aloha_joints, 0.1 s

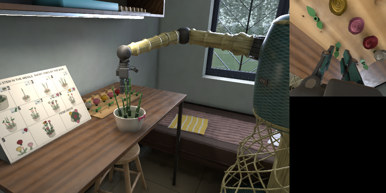R joints 98 54 73 89 -85 -80 41, 814 -399 78, -1 0 -100, -15 -99 1, 31. Torso joints 613. Camera 839 855 493, -11 -93 -34, -99 11 2
[1.711, 0.948, 1.266, 1.545, -1.484, -1.392, 0.724, 0.28, 0.613]

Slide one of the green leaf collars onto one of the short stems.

[1.709, 0.947, 1.265, 1.545, -1.485, -1.388, 0.708, 0.28, 0.613]
